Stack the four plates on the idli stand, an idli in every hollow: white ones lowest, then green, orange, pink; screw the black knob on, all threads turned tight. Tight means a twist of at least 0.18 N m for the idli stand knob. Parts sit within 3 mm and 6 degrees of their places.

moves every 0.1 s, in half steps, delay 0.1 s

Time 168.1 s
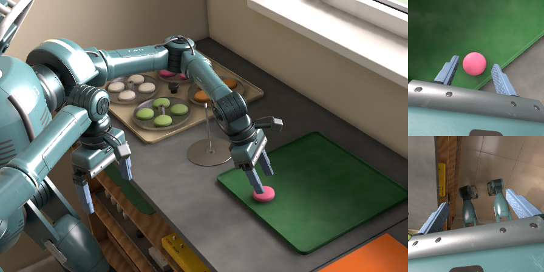C534 R430711518500600500445499417110e389671457 L512754572532594487462500407064e463700648

hold
L500518500
L498532499
L498524499
hold
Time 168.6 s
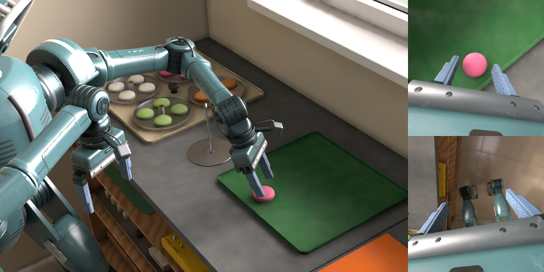C534 R430711518499600500445499417110e389671457 L512758572531594487462500407064e463701648

hold
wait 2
L500502500
L500508500
L500512500
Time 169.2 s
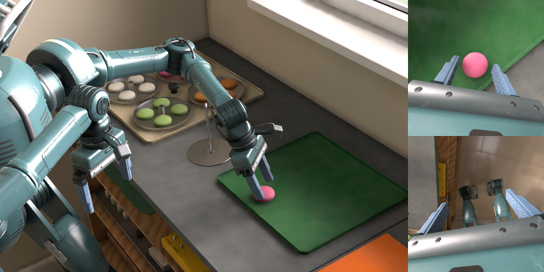C534 R430711518500600500445500417110e389671457 L512759572532594487462500407064e463701648

L500512500
L500512500
L500510500
hold
